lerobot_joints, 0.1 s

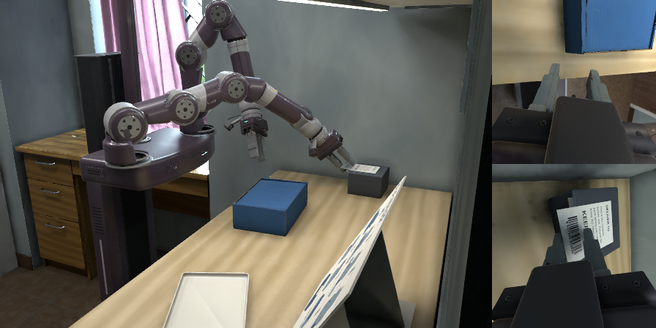R joints -50 78 -17 61 -51 24 -4, 565 302 84, 65 28 -71, 74 -2 67, 28. L joints 19 -4 31 142 92 33 -111, 308 147 128, 35 -46 -82, -14 -89 43, 40. Torso joints 681. Base. Camera 870 -1135 535, -41 86 -30, 91 42 -2
{"right_j1.pos": -49.9, "right_j2.pos": 78.4, "right_j3.pos": -16.7, "right_j4.pos": 60.9, "right_j5.pos": -50.6, "right_j6.pos": 24.0, "right_j7.pos": -4.4, "right_grip.pos": 29, "left_j1.pos": 19.0, "left_j2.pos": -4.2, "left_j3.pos": 30.5, "left_j4.pos": 142.0, "left_j5.pos": 91.8, "left_j6.pos": 33.0, "left_j7.pos": -110.7, "left_grip.pos": 43, "t1.pos": 680.9, "forward.pos": 0.0, "left.pos": 0.0, "turn_left.pos": 0.0}

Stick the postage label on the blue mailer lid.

{"right_j1.pos": -50.0, "right_j2.pos": 77.9, "right_j3.pos": -16.7, "right_j4.pos": 62.0, "right_j5.pos": -51.8, "right_j6.pos": 23.4, "right_j7.pos": -2.7, "right_grip.pos": 13, "left_j1.pos": 19.0, "left_j2.pos": -4.0, "left_j3.pos": 30.5, "left_j4.pos": 141.9, "left_j5.pos": 91.7, "left_j6.pos": 33.0, "left_j7.pos": -110.6, "left_grip.pos": 43, "t1.pos": 681.0, "forward.pos": 0.2, "left.pos": 0.1, "turn_left.pos": 0.0}
